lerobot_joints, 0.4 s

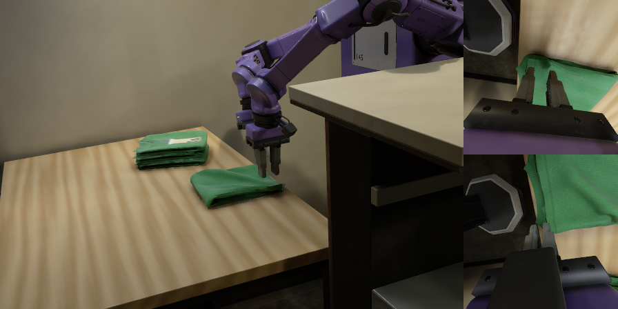R joints 65 41 101 110 -76 -93 5, 442 -64 59, 0 25 -97, 100 0 0, 10. L joints 117 18 43 100 -48 -55 -15, 481 73 61, 0 -8 -100, 100 1 0, 24. Torso joints 746. Base. Camera 958 1210 526, -30 -90 -32, -93 35 -8
{"right_j1.pos": 64.8, "right_j2.pos": 40.7, "right_j3.pos": 100.9, "right_j4.pos": 110.3, "right_j5.pos": -76.4, "right_j6.pos": -93.0, "right_j7.pos": 4.6, "right_grip.pos": 11, "left_j1.pos": 116.8, "left_j2.pos": 17.7, "left_j3.pos": 42.7, "left_j4.pos": 99.7, "left_j5.pos": -47.6, "left_j6.pos": -54.6, "left_j7.pos": -14.8, "left_grip.pos": 26, "t1.pos": 746.3, "forward.pos": 0.0, "left.pos": 0.0, "turn_left.pos": 0.0}

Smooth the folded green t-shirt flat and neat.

{"right_j1.pos": 72.7, "right_j2.pos": 30.3, "right_j3.pos": 97.5, "right_j4.pos": 97.0, "right_j5.pos": -70.0, "right_j6.pos": -106.7, "right_j7.pos": 9.3, "right_grip.pos": 38, "left_j1.pos": 115.9, "left_j2.pos": 13.3, "left_j3.pos": 43.9, "left_j4.pos": 91.8, "left_j5.pos": -42.3, "left_j6.pos": -62.2, "left_j7.pos": -15.3, "left_grip.pos": 35, "t1.pos": 746.5, "forward.pos": 0.0, "left.pos": 0.0, "turn_left.pos": 0.0}
